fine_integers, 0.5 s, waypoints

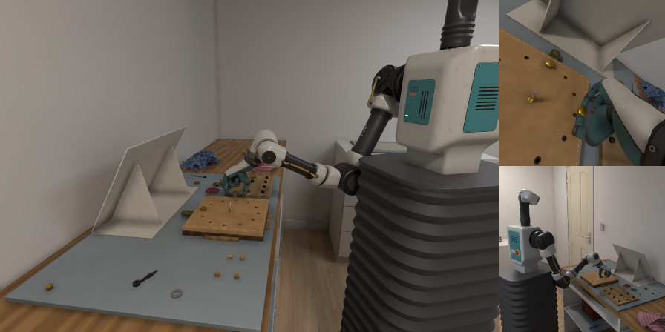R 513 -282 60, 0 0 -100, 87 -50 0, 8, tips 17 30 107, 18 62 108, 6 45 63, -10 42 56, -22 42 51. Base. Camera 635 620 434, -18 -94 -28, -98 19 0
51284,-28168,6042,27203,15677,62,846,1741,3002,10665,1776,6240,10793,626,4456,6304,-973,4209,5603,-2207,4197,5060,0,0,0

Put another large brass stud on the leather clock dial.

51195,-28130,4193,27207,15677,52,0,1737,3528,10416,1885,5511,10456,628,4463,6302,-982,4224,5593,-2176,4200,5048,-2,-4,-2
